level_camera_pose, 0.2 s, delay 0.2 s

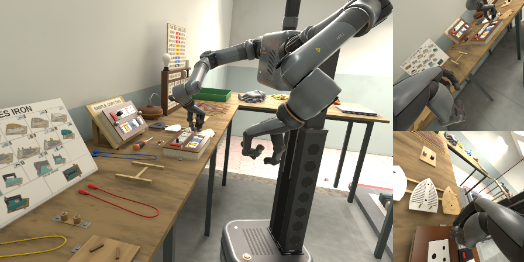R 15 385 1289, 5 100 -3, 76 -2 65, 10, tips 17 31 124, 24 57 125, 6 57 126, -14 42 56. L 173 262 601, 0 100 1, 83 0 -56, 11, tips 17 -27 108, 26 -66 109, 6 -44 75, -13 -40 67. Base. Camera 463, 2 30 95, 100 -6 0
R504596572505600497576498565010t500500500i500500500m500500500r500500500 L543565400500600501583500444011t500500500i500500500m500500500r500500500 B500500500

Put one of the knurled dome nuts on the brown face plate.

R504597572501600494600499496000t501515495i499493497m500491496
